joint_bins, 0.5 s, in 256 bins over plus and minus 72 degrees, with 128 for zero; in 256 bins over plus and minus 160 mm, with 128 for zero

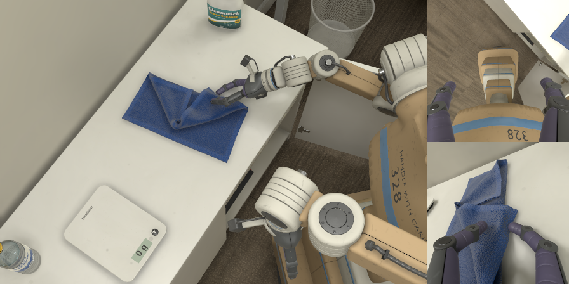R joints -17 6 40 118 -40 -35 153, 389 -474 756, 85 -15 -51, -43 -75 -50, 32, tips 0 -24 146, 0 24 146. L joints 156 -18 -144 66 4 85 -46, 361 -8 1111, -7 0 -100, 0 -100 0, 126, tips 0 75 146, 0 -74 147. Torso joints 413. Camera 490 146 1996, -5 -37 -93, -98 20 -3

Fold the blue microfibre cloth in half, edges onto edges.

128 136 129 134 121 123 133 62 128 128 128 128 128 128 128 128 128 128 128 128 128 255 128 128 128 128 128 128 128
